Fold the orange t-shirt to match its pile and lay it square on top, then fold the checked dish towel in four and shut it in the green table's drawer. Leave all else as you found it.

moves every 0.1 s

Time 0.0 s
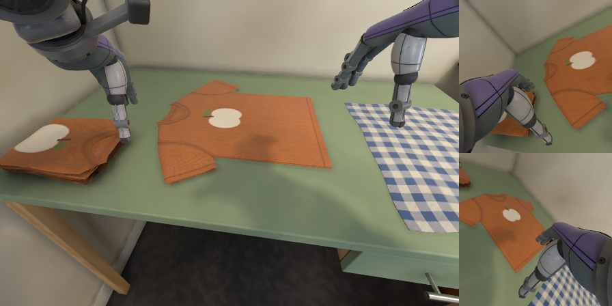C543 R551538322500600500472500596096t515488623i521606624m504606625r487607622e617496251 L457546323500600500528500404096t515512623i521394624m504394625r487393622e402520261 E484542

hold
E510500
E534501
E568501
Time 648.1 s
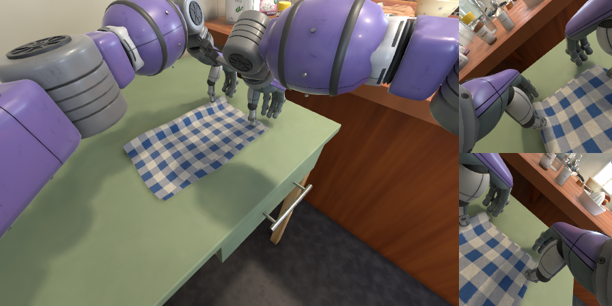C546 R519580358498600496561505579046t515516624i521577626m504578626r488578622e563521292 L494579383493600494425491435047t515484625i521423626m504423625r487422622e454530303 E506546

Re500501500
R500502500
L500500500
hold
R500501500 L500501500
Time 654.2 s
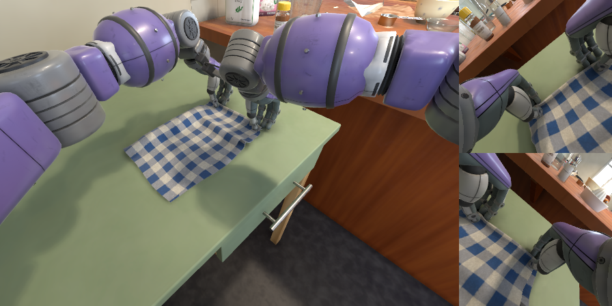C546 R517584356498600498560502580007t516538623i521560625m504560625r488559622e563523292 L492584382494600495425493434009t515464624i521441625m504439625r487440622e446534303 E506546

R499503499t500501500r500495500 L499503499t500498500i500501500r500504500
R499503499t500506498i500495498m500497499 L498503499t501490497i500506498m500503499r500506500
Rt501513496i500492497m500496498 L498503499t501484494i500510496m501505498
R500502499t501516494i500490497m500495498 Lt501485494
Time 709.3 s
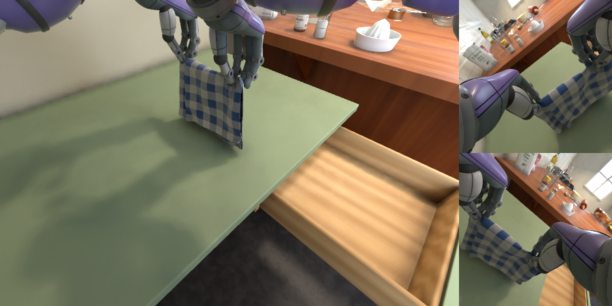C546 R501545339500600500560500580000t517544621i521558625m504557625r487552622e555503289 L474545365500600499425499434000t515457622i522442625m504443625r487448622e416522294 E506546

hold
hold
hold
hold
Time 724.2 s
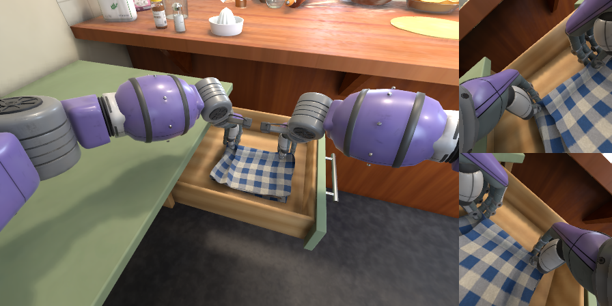C546 R537609352498600493515507599000t517544621i521558625m504556625r487552622e589540281 L502609363498600493464493407000t515457622i522443625m504443625r487448622e434546299 E506546

R501502504 L502502504
L501501503
R501501501
hold
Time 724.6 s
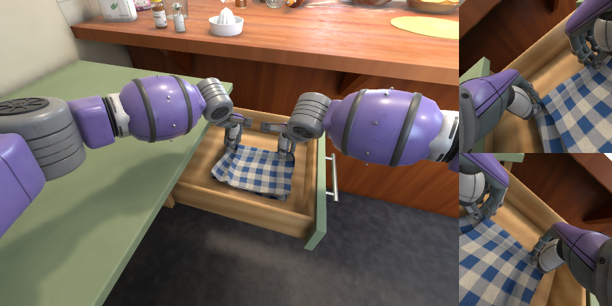C546 R538610353498600493515507599000t517544621i521558625m504556625r487552622e588540282 L502610364498600493464493407000t515457622i522443625m504443625r487448622e436546299 E506546

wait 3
Rt500513495i500486495m501495498
Rt500509496i500488496m501496498 Lt502486495i498512496m500506498r500499500
R500500501t499507498i499490497m501496499 L501500500500499501500t500498499i498504498m500502499r500495500
Rt499504499i499492497m500498499r500501500 Lt500506502i499500500m500499500r500493500
Rt498496501i500498499m500502500r500506500 L501500501t500508502i500499500m500498500r500494500
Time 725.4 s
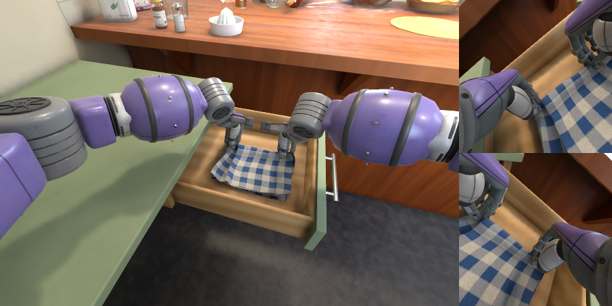C546 R538610354498600493515507599000t517543622i521558626m504556625r487553622e588540282 L503609364497600493465492407002t515459623i521443625m504443625r487444622e436546300 E506546

R500500501500500499500t498490502i500503499m500505500r501508499 L500500502501500500500t500510501i500496500m500495500r500495500
R500500502501500499500t498491502i500503500m500503500r500507500 L501500503501500499500t500505500i500498500m500498500r500498500
R500500504t499490502i500506501m500505501r500507500 L501500503501500499500t500505500i500495500m500496500r500495500
R501500504502500500500t499495501r500504500 L502500504502500499500t500502500i500497500r500497500
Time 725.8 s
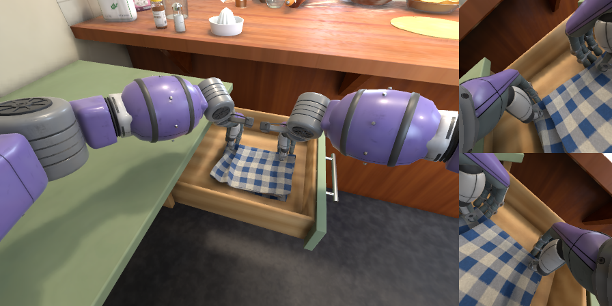C546 R538610355499600494516506599013t515533624i521561625m504561625r487562622e588541282 L503610365498600494465494407014t515468624i521439625m504439625r487439622e436546300 E506546

R501500504502500500500t500495500i500504500m500505500r500505500 L502500504t500504500i500495500m500495500r500495500
R501500503502500500500t500499500i500501500m500501500r500501500e499497501 L501500504502500499500t500502500i500498500m500498500r500498500
R501499504502500500500t500496500i500504500m500504500r500504500 L501500504502500499500t500505500i500495500m500496500r500495500
R501499504502500500500t500498500i500502500m500502500r500502500 L501500504502500499500t500503500i500498500m500498500r500497500
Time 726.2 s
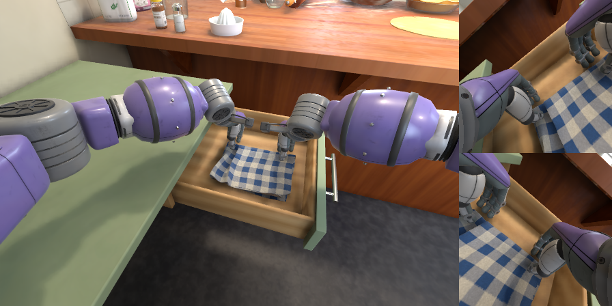C546 R538610356499600497515503599021t515529625i521565626m504565626r487566622e587540282 L503610367499600497465497406022t515472624i521434625m504435625r487434622e437547300 E506546

R500500503502500499500t500495500i500505500m500505500r500505500 L502500503502500500500t500505500i500495500m500495500r500495500
R500500503502500499500t500498500i500501500m500501500r500501500 L501499503502500500500t500502500i500498500m500498500r500498500
R500499503502500500500t500495500i500505500m500505500r500505500 L501499503502500499500t501504500i500495500m500495500r500496500
R501499503502500500500t500498500i500502500m500502500r500501500 L500499503502500499500i500498500m500498500r500498500
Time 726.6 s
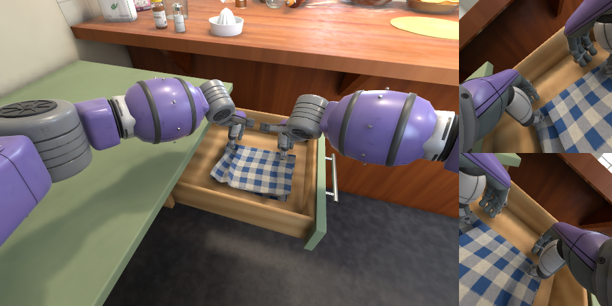C546 R539609358500600500515500599029t515524625i521569626m504569626r487570622e587540282 L504609368500600500465500406031t515476624i521430625m504430625r487429622e437547300 E506546

R501499502502500500500t500496500i500504500m500504500r500504500 L500499502t500504500i500497500m500497500r500497500
R500500501 L500499501501500500500r500498500
R500500501 L501500501
hold
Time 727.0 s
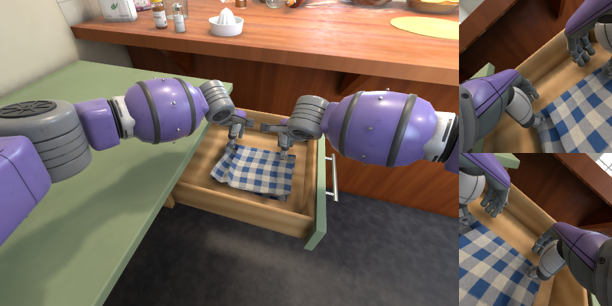C546 R539609359500600501516499599037t515521624i521573626m504573626r487574622e587541282 L504609369500600501465501406037t515480624i521427625m504427625r487426622e437547299 E506546

hold
hold
R500496500 L500496500
R500491500 L500491500
R500485500 L499485500
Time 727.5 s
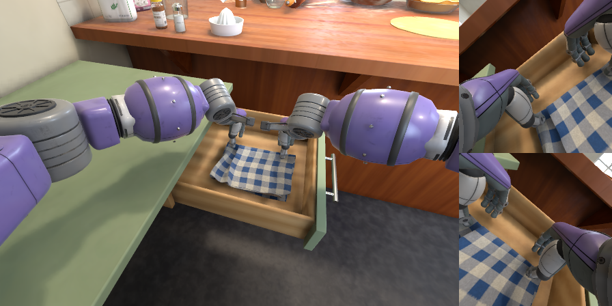C546 R539608359500600501515499599037t515521624i521573626m504573626r487574622e588540282 L504608369500600501465501406038t515480624i521427625m504427625r487426622e437547300 E506546

R500482499 L499481499
R500479499 L500478499
R500477498 L500477498
R500477497 L500477497e494486501
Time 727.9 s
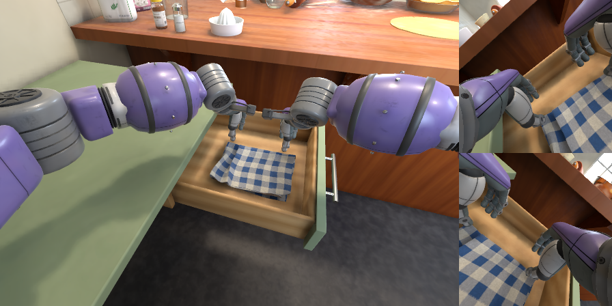C546 R539600358500600502515498599037t515521624i521573626m504573626r487574622e589536282 L504600369500600501465501406038t515480624i521427625m504427625r487426622e435543300 E506546

R499477496e504485499 L498477496e493485501
R498477494 L498478494
R498478491500499500500 L497478491
R498478488499499500500 L497478489
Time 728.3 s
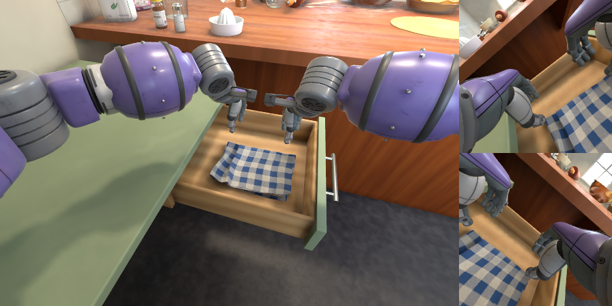C546 R538590355500600502515498599037t515521624i521573626m504573626r487574622e591531281 L503590366500600502465501406038t515480624i521427625m504427625r487426622e432537300 E506546

R498478487499499500500 L496479487499499500500
R497481487499498500500 L496481487
R497484488 L496484487
R498488490 L497487490
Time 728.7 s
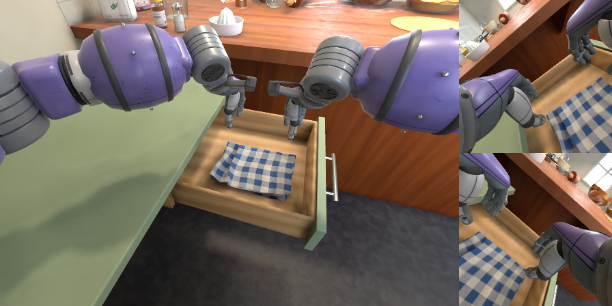C546 R537582350500600501513499599037t515521624i521573626m504573626r487574622e594527279 L502582361500600501465501406038t515480624i521427625m504427625r487426622e428534299 E506546

R498491492499499500500 L497491493
L499495496499499500500
L500499498
R500500500
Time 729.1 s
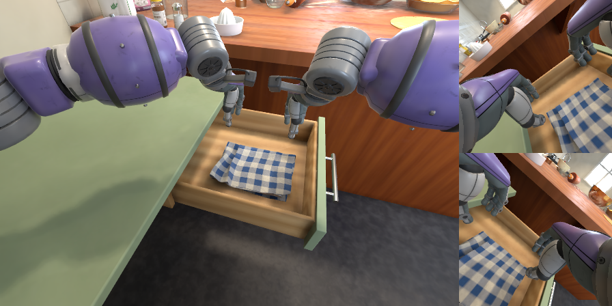C546 R537579348500600500512500599037t515521624i521573626m504573626r487574622e595526278 L501579359500600500466500406038t515480624i521427625m504427625r487426622e426533299 E506546

hold
R501500499 L500500500i500499500m500499500r500499500
R503498498501498500500 L499498500
R505495497503496499500r500499500 L497495499t500501500i500499500m500498500r500499500
R508490496505493499500e514495488 L495492499501499500500i500499500
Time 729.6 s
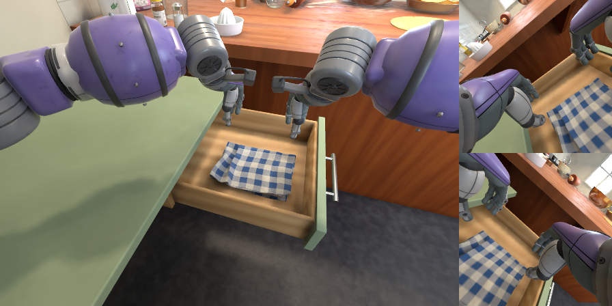C546 R538578347500600502509498600037t515521624i521573626m504573626r487574622e596526277 L501578359500600500466500406039t515480624i521426625m503426625r487425622e426532298 E506546

R512488493505491500500t500501500i500499500m500499500e518494483 L493490498501498499500t500502500i500498500m501498500r500498500e493492498
R514487492506489500500e522496479 L492488498501498499500t500502500
R515487491507488500500t501502500i500498500e522499477 L490487497501498500500t500503500i500498500m500498500r500497500
R516488491507487501500t500501500i500499500e524499473 L489487497501498500500
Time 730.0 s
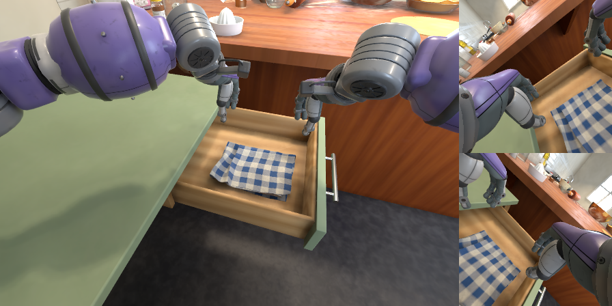C546 R543573345500599511494489599035t515522624i521572626m504572626r487573622e605524269 L497574358501600502469502405043t515482624i521424625m504424625r487423622e423529297 E506546

R516489491507487501500m500499500r500499500e523501472 L488487497501497500500t500503500i500498500m500498500r500498500
R517492490507487501500 L488488496500497500500i500498500m500498500
R516494491507487501500 L487488496500497500500t500502500i500498500m500498500r500498500
R516497491506488502500 L487489496501498500500t500502500i500498500m500498500
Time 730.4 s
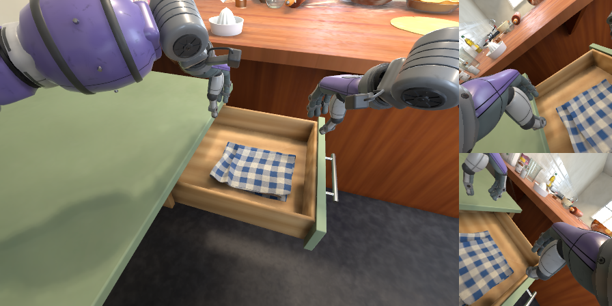C546 R549570342496598519479480596034t515522624i521571626m504571626r487572622e614525257 L493569356501600503472503404048t515485624i521422625m504422625r487421622e418527296 E506546

R516499491506488502500 L486489496501498500500t500502500i500497500m500498500r500498500
R516501490506487502500 L486489496501497500500t500502500m500498500r500498500
R517502490506487503500t500501500 L484489496t501502500i500498500m500498500r500498500
R518503490505487503500 L483491495500497500500t501502500i500498500m500498500r500498500
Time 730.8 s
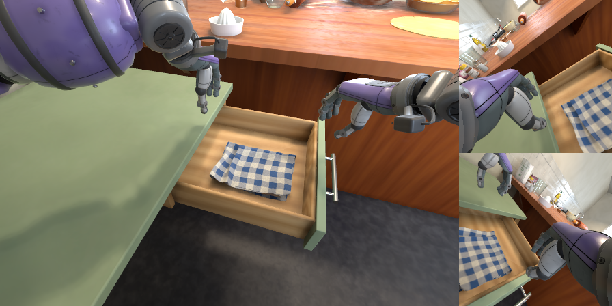C546 R556569338488595528461470587034t515522625i521571626m504571626r487572622e620527246 L486564355501600504476505403053t515487624i521419625m504419625r487419622e413526293 E506546

R519505489505486503500 L482491494500497500500t500502500i500498500m500498500r500498500
R518506489505486504500 L482490494501497499500t500503500i500498500m500498500r500497500
R518506490506487504500 L481490494501498500500i500498500m500498500
R518507490506487504500 L480491494500497500500t500503500i500497500m500497500r500497500
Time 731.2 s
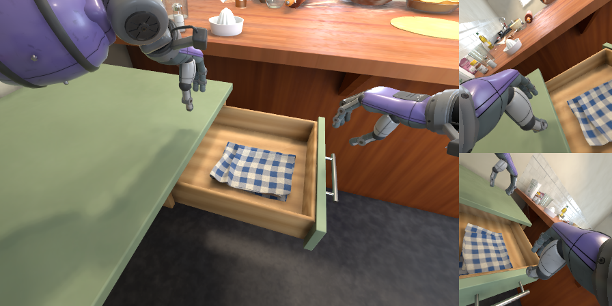C546 R563571333478592531447461575033t515523625i521571626m504571626r487572622e623529236 L479560352501600506480506402059t515490624i521416625m504417625r487416622e407525289 E506546

R518508490506487504500i500499500m500499500r500499500 L479491493500497500500
R516509491505487505500 L479491493501497500500t500503500i500497500m500497500r500497500e485495488
R513509491505487505500 L480492492501497500500e485493487
R512510492505487505500 L479493492500497500500t500503500i500497500m500497500r500497500e484496486
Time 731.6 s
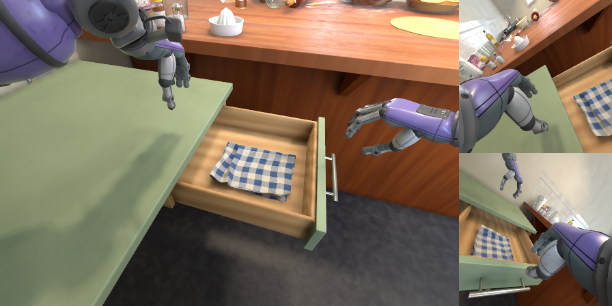C546 R570575330466588533437452562032t515523625i521570626m504570626r487571622e624534231 L470557349501600507484507401065t515493624i521413625m504413625r487413622e401523284 E506546

R510511493505487506500t500501500 L478493492500497500500
R508513494505488506500 L478493492500497500500t500504500i500497500m500496500r500497500
R507517495505488506500r500499500 L477492491501496500500t500502500m500498500
R506522495505488506500e495522511 L477493490501496500500t500505500i500496500m500496500r500496500
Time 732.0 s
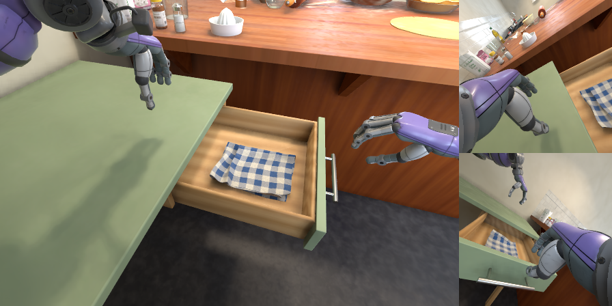C546 R573580327453582532432443547032t515523625i521570626m504570625r487571622e623538232 L461554345501600508489508401072t515496624i521410625m504410625r487409622e395523278 E506546

R505527496505488507500i500499500m500499500e493528511 L477494489500496500500t500503500i500498500m500498500r500498500
R505532496504489507500e490533512 L477495489500496500500t500505500i500495500m500495500r500495500
R504530497503491506500e489531513 L479495490500497500500t500502500i500497500m500497500r500497500
R502524498502493504500 L483496492501497500500t500503500i500497500m500496500r500496500
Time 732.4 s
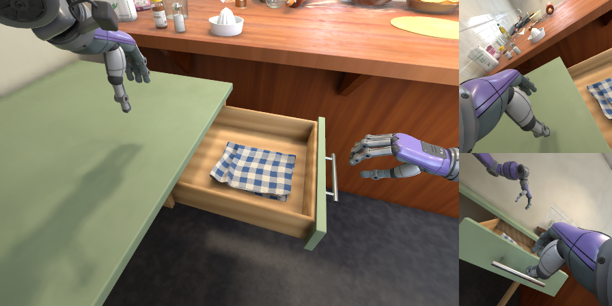C546 R575591325441575529432434532031t515524625i521569626m504570625r487570622e620550237 L452551341501600508494509401081t515501624i521405626m504405625r487405622e389523271 E506546

R501517499501495503500 L488498494m500498500
R500509500 L494499497
R500504500
R500501500500500500500
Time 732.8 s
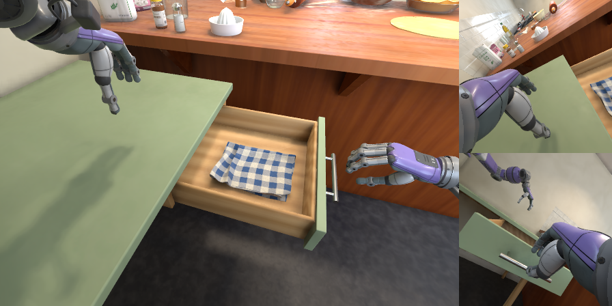C546 R575596325437573527433432529031t515524625i521569626m504569625r487570622e618554240 L449550339501600509496509401085t515503624i522404626m504403625r487403622e387523268 E506546

R500500500
Rt500501500
R499501501500499500500
R497504502t500501500i500499500m500499500r500499500
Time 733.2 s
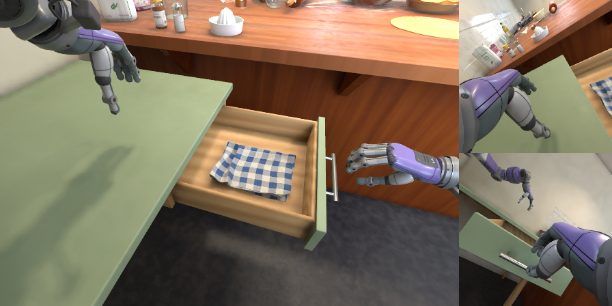C546 R575596325437573526433432528030t515524625i521569626m504569625r487570622e617554240 L449551339501600509496509400085t515503624i522404626m504403625r487403622e387523268 E506546

R495507503501498501500e494511506
R494509504501497501500t500502500i500499500e491515508
R492512504500497501500t500501500e490515509
R491512505500498501500e490515509
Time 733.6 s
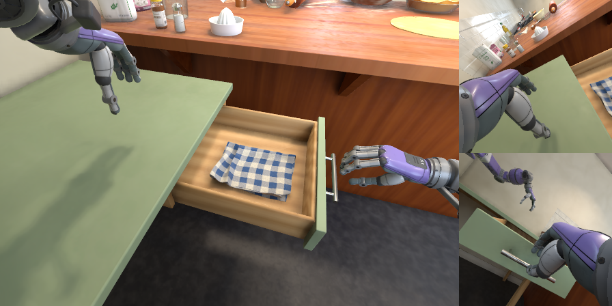C546 R572599326435572525433431525028t515525625i521568626m504569625r487569621e614559243 L449551339501600509496509400085t515503624i522404626m504403625r487403622e387523268 E506546

R491512504500499500500e491515506
R490511504e491515504
R491511504e492512503
R492509503e493510503
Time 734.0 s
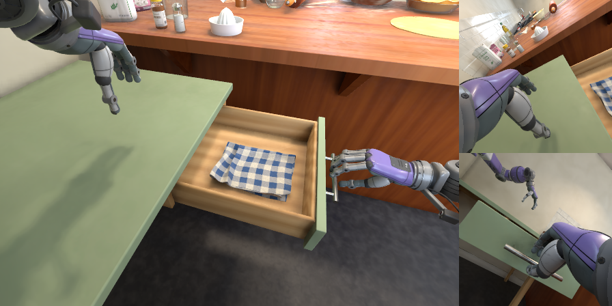C546 R568604328435572524433430525028t515525625i521568626m504569625r487569621e611565245 L449551339501600509496509400085t515503624i522404626m504403625r487403622e387523268 E506546

R493507502e495508502
R495505502e495507502
R497503501
hold
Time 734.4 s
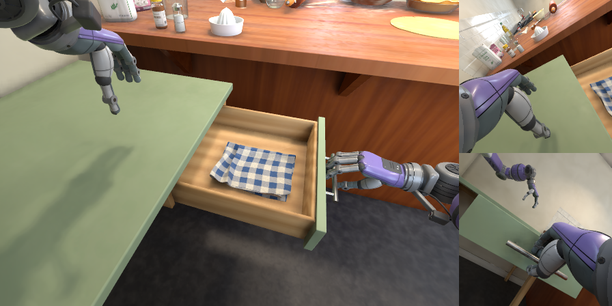C546 R566607329435572524433430525028t515525625i521568626m504569625r487569621e609568246 L449551339501600509496509400085t515503624i522404626m504403625r487403622e387523268 E506546

hold
hold
Rt500505500i500494500m500495500r500495500
hold
Rt500505500i500494500m500495500r500495500
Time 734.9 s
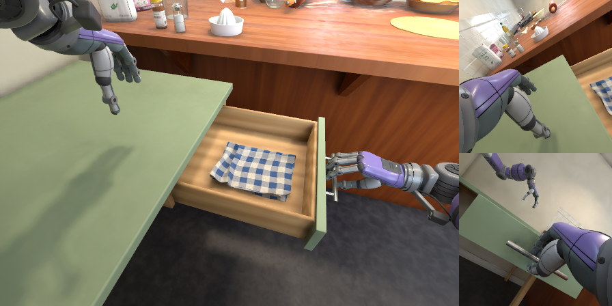C546 R566607329435572524432430525019t515530625i521563626m504564625r487565622e609568245 L449551339501600509496509400085t515503624i522404626m504403625r487403622e387523268 E506546

Rt500505500i500494500m500495500r500495500
Rt500505500i500494500m500495500r500495500
Rt500505500i500494500m500494500r500495500
Rt500505500i500494500m500494500r500495500
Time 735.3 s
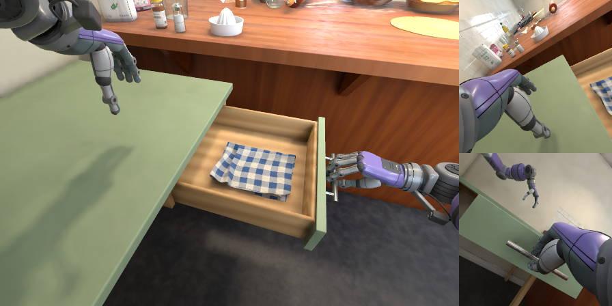C546 R566607329435572524432430525008t515535625i521557626m504559626r487559622e609568246 L449551339501600509496509400085t515503624i522404626m504403625r487403622e387523268 E506546

Rt500505500i500494500m500494500r500495500
Rt500500499m500494499r500499500
Rt500508497i500494497m500499498r500498499
Rt502520492i499488494m500497497r501496499
